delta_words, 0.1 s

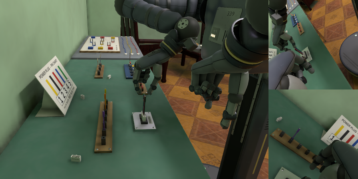R 42 258 598, -7 100 -1, -99 -7 -10, 8, tips 16 31 124, 16 63 125, 7 44 73, -10 40 64, -21 39 59. L 166 190 350, -1 100 0, 10 0 -100, 35, tips 15 -12 125, 15 -81 126, 6 -43 74, -10 -40 66, -21 -39 60. Base. Camera 383, 1 39 92, 100 -3 0

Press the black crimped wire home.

R left 14 near 2 tipaway 0 open 1t500500500i500500500m500500500r500500501l500500500 L right 0 open 1t500500500i500500500m500500500r500500500l499500500 B500500500
